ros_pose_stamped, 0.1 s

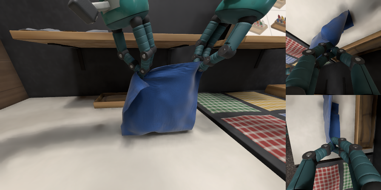R 431 -175 233, 24 28 -93, 97 0 25, 0, tips 0 -3 145, 12 2 148, -12 2 146. L 433 -22 222, 25 -27 -93, 66 75 -4, 0, tips 0 5 146, 12 -7 148, -12 0 147. Base. Head -5 22. Camera 201 -8 251, 92 -8 -38, -9 -100 0
right_pose: {position: {x: 0.4308, y: -0.1747, z: 0.2332}, orientation: {x: -0.680, y: -0.708, z: -0.189, w: 0.011}}
right_gripper: {position: 0.0000}
right_thumb: {thumb_x: 0.0000, thumb_y: -0.0034, thumb_z: 0.1449}
right_index: {index_x: 0.0115, index_y: 0.0024, index_z: 0.1479}
right_middle: {middle_x: -0.0115, middle_y: 0.0017, middle_z: 0.1464}
left_pose: {position: {x: 0.4326, y: -0.0221, z: 0.2223}, orientation: {x: 0.346, y: 0.919, z: -0.085, w: 0.170}}
left_gripper: {position: 0.0000}
left_thumb: {thumb_x: 0.0000, thumb_y: 0.0046, thumb_z: 0.1457}
left_index: {index_x: 0.0115, index_y: -0.0069, index_z: 0.1483}
left_middle: {middle_x: -0.0115, middle_y: 0.0002, middle_z: 0.1465}
base: {forward: 0.0000, left: 0.0000, turn_left: 0.000}
head: {pan: -0.088, tilt: 0.386}

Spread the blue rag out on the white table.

right_pose: {position: {x: 0.4140, y: -0.1753, z: 0.2151}, orientation: {x: -0.685, y: -0.708, z: -0.167, w: 0.031}}
right_thumb: {thumb_x: 0.0000, thumb_y: 0.0200, thumb_z: 0.1304}
right_index: {index_x: 0.0115, index_y: -0.0190, index_z: 0.1360}
right_middle: {middle_x: -0.0115, middle_y: -0.0170, middle_z: 0.1361}
left_pose: {position: {x: 0.4159, y: -0.0228, z: 0.2031}, orientation: {x: 0.343, y: 0.923, z: -0.097, w: 0.142}}
left_thumb: {thumb_x: 0.0000, thumb_y: -0.0084, thumb_z: 0.1395}
left_index: {index_x: 0.0115, index_y: 0.0071, index_z: 0.1421}
left_middle: {middle_x: -0.0115, middle_y: 0.0090, middle_z: 0.1421}
base: {forward: 0.0000, left: 0.0001, turn_left: 0.000}
